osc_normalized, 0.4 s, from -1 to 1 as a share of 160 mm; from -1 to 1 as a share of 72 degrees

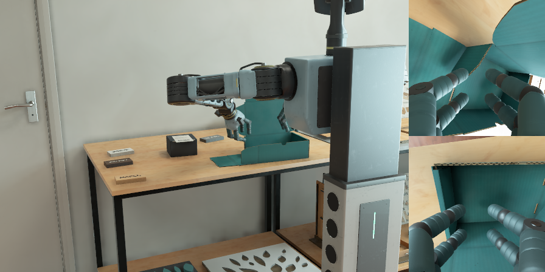R 493 -96 123, 10 7 -99, 7 100 7, 26, tips 19 -21 131, 19 21 131, -19 21 131, -19 -22 131. L 522 113 110, 38 -55 -74, 25 -71 66, 20, tips 19 18 131, 19 -18 131, -19 -19 132, -19 18 131. Base. Camera -1175 868 545, 92 -32 -23, -33 -94 -3

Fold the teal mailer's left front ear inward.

[0.039, 0.018, -0.502, -0.027, 0.017, -0.001, 0.53, 0.000, 0.000, 0.000, 0.000, 0.000, 0.000, 0.000, 0.000, 0.000, 0.000, 0.000, 0.000, 0.244, 0.077, -0.290, -0.022, -0.100, -0.113, 0.64, 0.000, 0.000, 0.000, 0.000, 0.000, 0.000, 0.000, 0.000, 0.000, 0.000, 0.000, 0.000, 0.000, 0.000, 0.000]
